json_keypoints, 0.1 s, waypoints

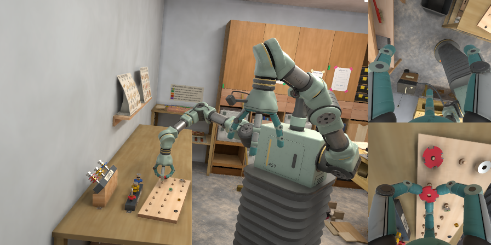R 252 -597 45, 0 0 -100, -24 97 0, 30, tips 0 -24 131, 20 11 131, -19 11 131. L 562 113 503, 0 0 -100, 0 -100 0, 142, tips 0 82 147, 71 -41 147, -71 -41 147. Base. Camera 1254 514 711, -69 -69 -22, -72 69 10
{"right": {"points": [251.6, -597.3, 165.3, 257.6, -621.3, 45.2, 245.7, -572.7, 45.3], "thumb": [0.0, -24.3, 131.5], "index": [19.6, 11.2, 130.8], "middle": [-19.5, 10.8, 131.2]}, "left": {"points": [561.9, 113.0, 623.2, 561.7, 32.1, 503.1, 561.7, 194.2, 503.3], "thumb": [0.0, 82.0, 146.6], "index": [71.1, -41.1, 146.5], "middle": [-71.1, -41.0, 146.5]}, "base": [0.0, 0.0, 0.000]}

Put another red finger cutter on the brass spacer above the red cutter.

{"right": {"points": [283.7, -585.3, 214.0, 288.3, -602.6, 94.0, 279.3, -567.4, 94.1], "thumb": [0.0, -12.4, 124.2], "index": [0.8, 1.0, 118.0], "middle": [-0.9, 0.3, 118.2]}, "left": {"points": [561.2, 113.6, 623.4, 561.2, 32.6, 503.4, 561.2, 194.7, 503.3]}, "base": [-0.1, -0.1, 0.000]}
